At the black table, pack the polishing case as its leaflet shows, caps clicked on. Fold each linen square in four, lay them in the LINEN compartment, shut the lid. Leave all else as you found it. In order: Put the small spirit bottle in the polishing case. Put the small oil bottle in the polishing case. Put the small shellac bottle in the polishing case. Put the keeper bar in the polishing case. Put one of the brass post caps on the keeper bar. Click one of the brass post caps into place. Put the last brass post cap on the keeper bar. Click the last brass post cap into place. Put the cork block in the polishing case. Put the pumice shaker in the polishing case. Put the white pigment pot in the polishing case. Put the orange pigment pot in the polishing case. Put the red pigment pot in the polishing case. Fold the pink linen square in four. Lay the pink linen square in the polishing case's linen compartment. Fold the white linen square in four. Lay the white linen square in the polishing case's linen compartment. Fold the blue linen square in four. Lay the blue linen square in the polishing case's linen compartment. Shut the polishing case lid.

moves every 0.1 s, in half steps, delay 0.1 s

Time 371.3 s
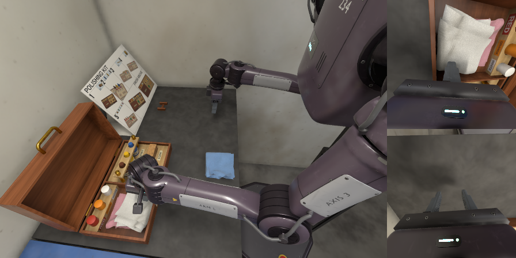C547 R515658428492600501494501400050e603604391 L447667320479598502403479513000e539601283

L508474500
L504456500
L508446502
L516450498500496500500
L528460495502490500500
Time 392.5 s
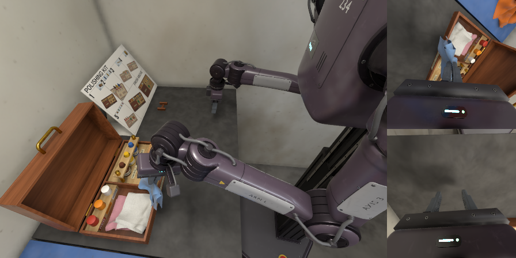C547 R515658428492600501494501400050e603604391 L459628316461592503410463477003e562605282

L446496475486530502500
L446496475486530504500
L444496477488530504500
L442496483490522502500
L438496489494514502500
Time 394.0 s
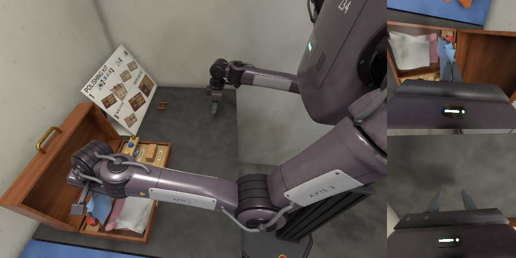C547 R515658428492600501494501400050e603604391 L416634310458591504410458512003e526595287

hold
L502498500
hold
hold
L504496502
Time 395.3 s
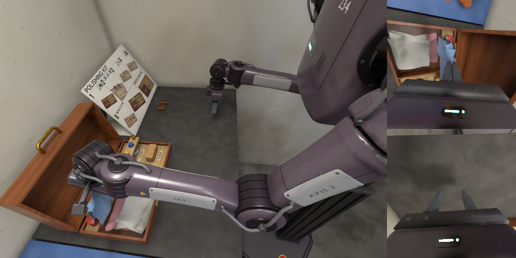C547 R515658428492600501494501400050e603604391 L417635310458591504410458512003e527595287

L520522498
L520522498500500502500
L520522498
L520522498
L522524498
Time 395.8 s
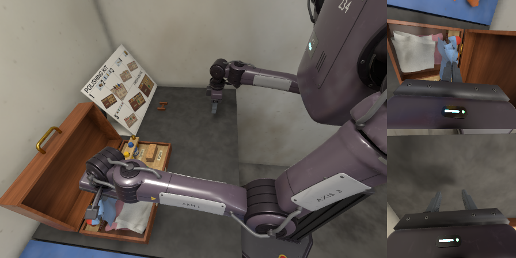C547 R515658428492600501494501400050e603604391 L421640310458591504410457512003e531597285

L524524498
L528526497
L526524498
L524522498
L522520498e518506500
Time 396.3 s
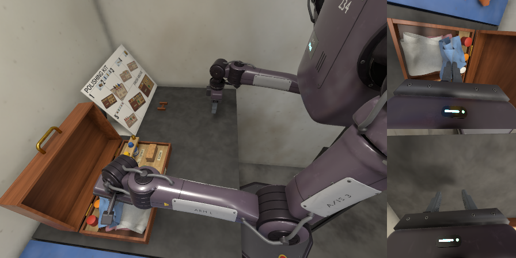C547 R515658428492600501494501400050e603604391 L428648309458591504410458512003e538600282

L520516498
L516512500
L510508500
hold
hold
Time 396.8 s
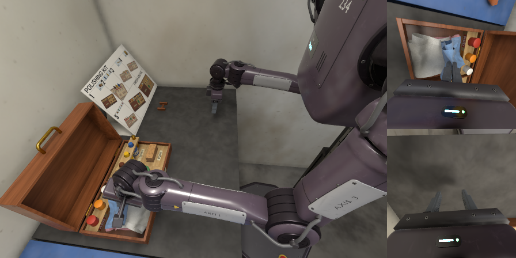C547 R515658428492600501494501400050e603604391 L432652309458591504410457512003e542601281

hold
L508502500
L512506500
L518512498
L520514498
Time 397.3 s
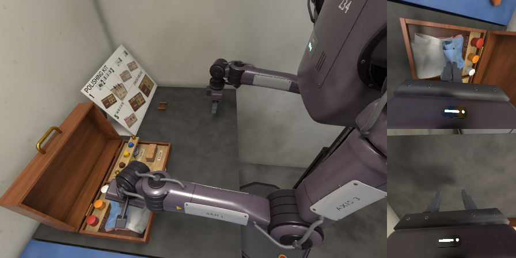C547 R515658428492600501494501400050e603604391 L434654309458591504410458512003e543602281

L522518498
L522518498
L524520498
L524518500
L522516500
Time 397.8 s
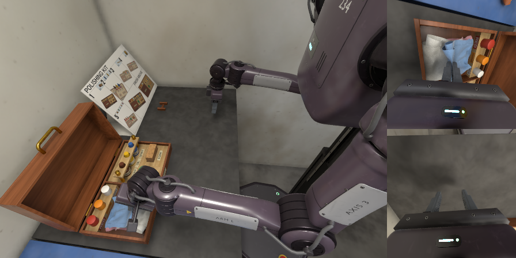C547 R515658428492600501494501400050e603604391 L439659308458591504410458512003e549603278

L520516498
L518516498
L516514500
L512508500
L510506498
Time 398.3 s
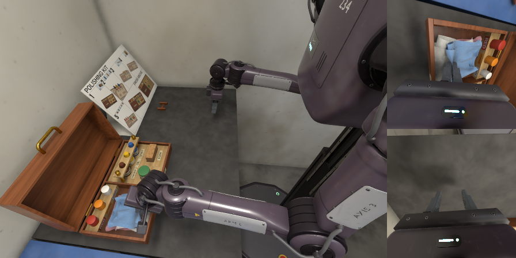C547 R515658428492600501494501400050e603604391 L443663308458591504410458512003e552603277

hold
hold
hold
L502498500498498500511
hold
L502498500500500500500
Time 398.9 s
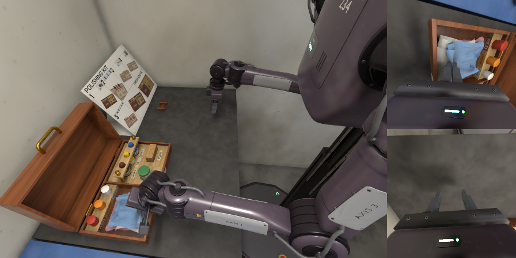C547 R515658428492600501494501400050e603604391 L444664308458591503410458512003e552603276

hold
hold
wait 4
L504498500
L508498500
L510496498
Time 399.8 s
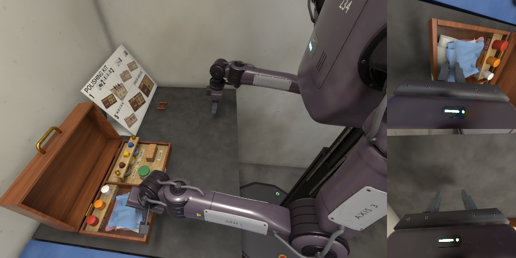C547 R515658428492600501494501400050e603604391 L444664308458591503410458512014e553603276

L510492498
L510484500
L510478500
L510470500
L508464500500500500503
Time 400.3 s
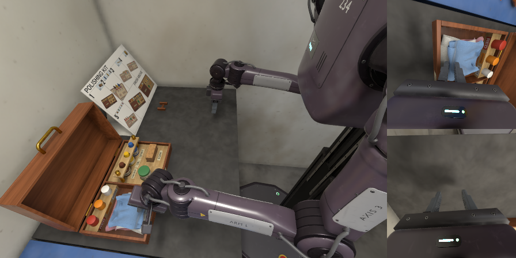C547 R515658428492600501494501400050e603604391 L446661307458591503410458512014e555603276

L502460498500500502500
L494460494500500504505
L486450490500500506500
L482438486500500508507
L480430484502500510500
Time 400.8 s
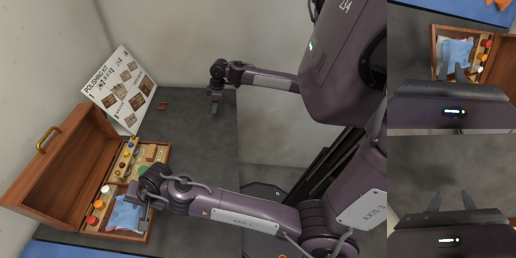C547 R515658428492600501494501400050e603604391 L445648306455589503412455512021e556604276

L480430486502500510500
L482436488500500510500
L484444488500500508503
L488458490500500506500
L492470494500500504500
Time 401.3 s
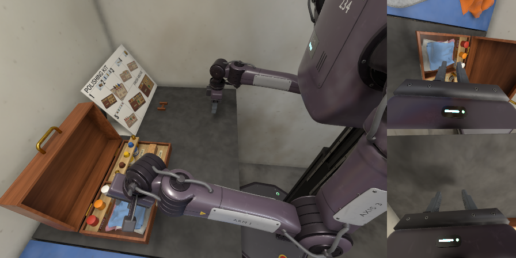C547 R515658428492600501494501400050e603604391 L440633302448585504416448511024e554604279

L496482498
hold
hold
hold
hold
L492488510500500502500
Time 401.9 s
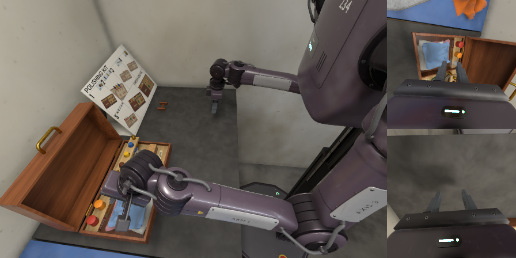C547 R515658428492600501494501400050e603604391 L438629302446584504416446511024e553604280

L478476522500500506500
L463464537502500508500e460494507
L453454545502500508500e448490513
L451448551502500510500
L451448551502500510500
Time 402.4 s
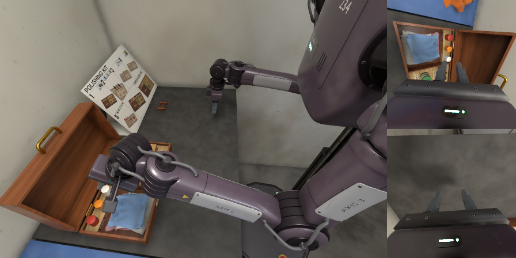C547 R515658428492600501494501400050e603604391 L429620310442581505420441511024e545602281

L451448549502502510500
L449448549502502510500
L449448549502500510500
L451448551502500510500
L451448549502500510500
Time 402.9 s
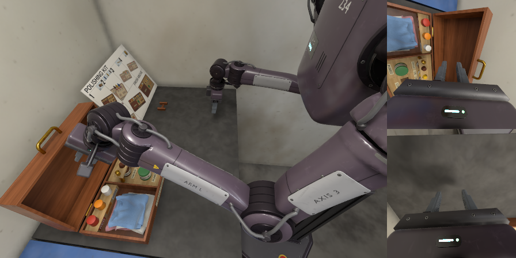C547 R515658428492600501494501400050e603604391 L415607324435575507425434510024e529596283

L449452549502502510500
L443460545502502508500
L439470539502500506500
L441482529
L444494523
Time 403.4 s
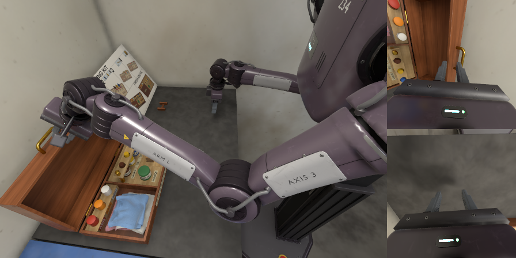C547 R515658428492600501494501400050e603604391 L398596337430571508430429509024e514586289

L456498517
L472498511
L488498504
hold
hold
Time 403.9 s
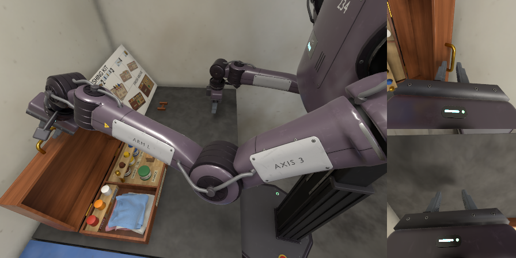C547 R515658428492600501494501400050e603604391 L389596340430570509430429509024e507577295

hold
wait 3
L504500496
hold
hold
hold
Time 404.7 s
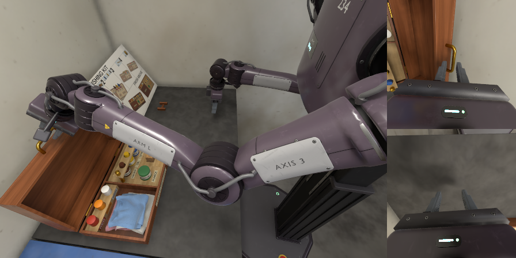C547 R515658428492600501494501400050e603604391 L389596340430570509430429509024e507578294

L496500500
L488504502
L482510504500502500500
L476514504
L476518504
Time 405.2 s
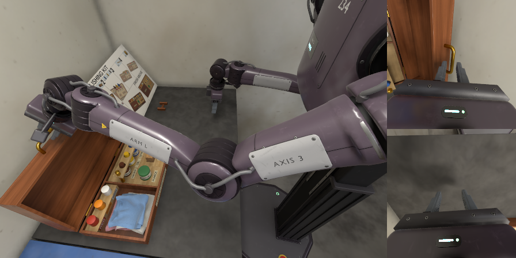C547 R515658428492600501494501400050e603604391 L386598340430571509430429509024e505575296

L480518502
L486514500
L492508500
hold
hold
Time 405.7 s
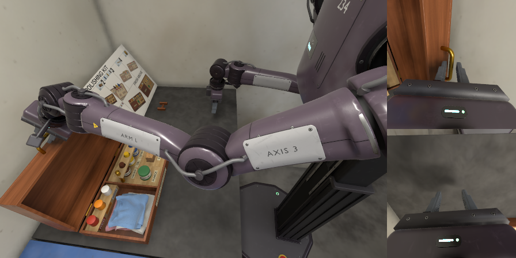C547 R515658428492600501494501400050e603604391 L381603341430571509430429510024e502570299

hold
hold
L504498498500500500497
hold
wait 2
L502498498500500500497
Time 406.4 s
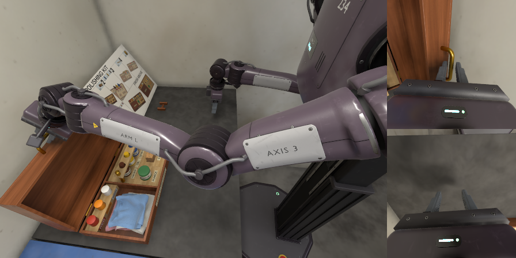C547 R515658428492600501494501400050e603604391 L381603341430571509430429510021e502570299

hold
L504498500500500500497
hold
L504498500500500500497
hold
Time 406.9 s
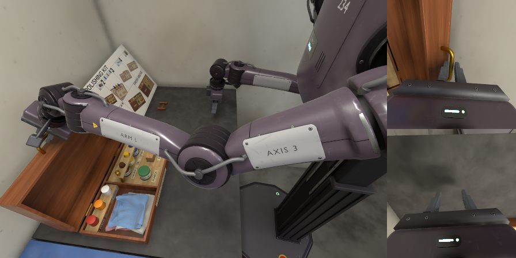C547 R515658428492600501494501400050e603604391 L381603341430571509430429510012e502570299

L502496498502500500497
hold
hold
hold
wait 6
L508492498500498502497
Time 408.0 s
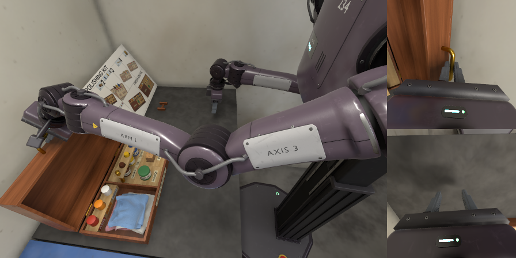C547 R515658428492600501494501400050e603604391 L381603341430571510429430510010e502570299

L516490498
L524486496500498502505
L532484495
L534484495502500504500
L534484495
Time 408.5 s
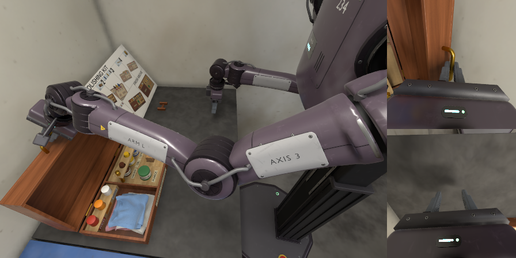C547 R515658428492600501494501400050e603604391 L387601340429570509431428510010e506577295

L534484495e518522496
L534484495
L534484495502498502500
L536486495
L536486495
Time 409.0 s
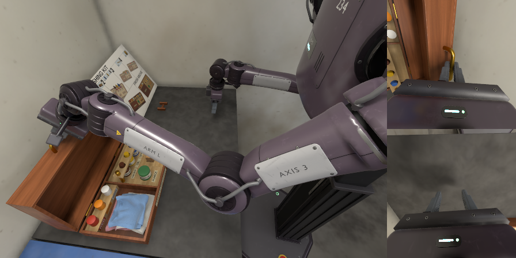C547 R515658428492600501494501400050e603604391 L395600339428569508431428509010e512584291

L536486495502500502500
L536488495
L536488495
L532488495502500502500
L530488495502498504500
